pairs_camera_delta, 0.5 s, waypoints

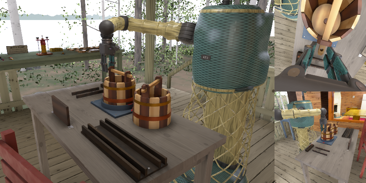R -172 -138 1309, 0 95 32, -78 20 -59, 34. Base. Camera 1271, 1 -95 -32

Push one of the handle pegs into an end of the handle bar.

position x=-9 y=-62 z=+1 grip=-1 | base forward=+0 left=+0 turn_left=+0.0
